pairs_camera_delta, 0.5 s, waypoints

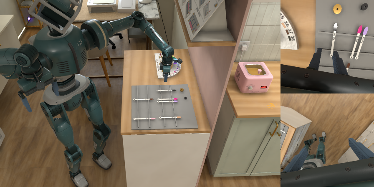R -376 26 986, 1 73 68, -68 50 -53, 110. L 172 -102 1708, 1 73 68, -11 68 -73, 30. Base. Camera 1191, -1 -73 -68

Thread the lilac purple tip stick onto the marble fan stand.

R: position x=+0 y=+0 z=+0 | L: position x=-10 y=+114 z=-63 rotation rx=-0.3 ry=-5.2 rz=-5.4 | base forward=+0 left=+0 turn_left=+0.0
